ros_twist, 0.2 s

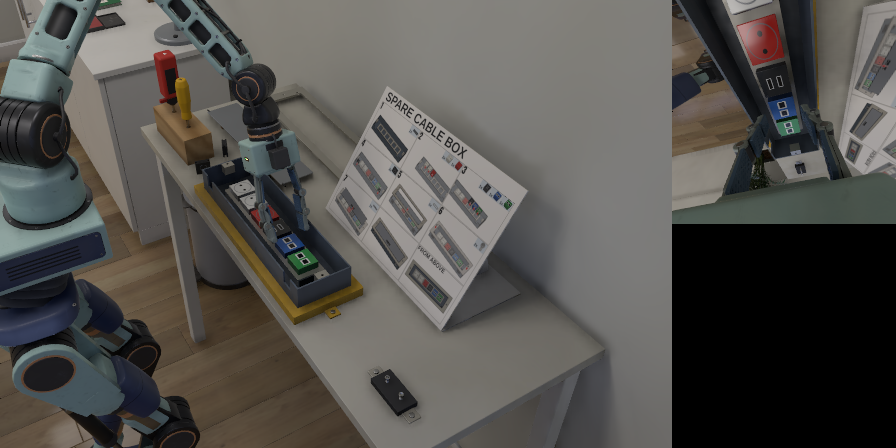R 427 -125 90, 1 -35 -94, 100 4 0, 58. Base. Camera -25 -1100 974, 39 67 -64, 87 -50 0

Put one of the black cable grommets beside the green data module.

twist: {linear: {x: -0.011, y: 0.145, z: 0.079}, angular: {x: 0.01, y: -0.01, z: 0.52}}
gripper: {position: 0.055}
cmd_vel: {linear: {x: 0.000, y: 0.000}, angular: {z: 0.00}}
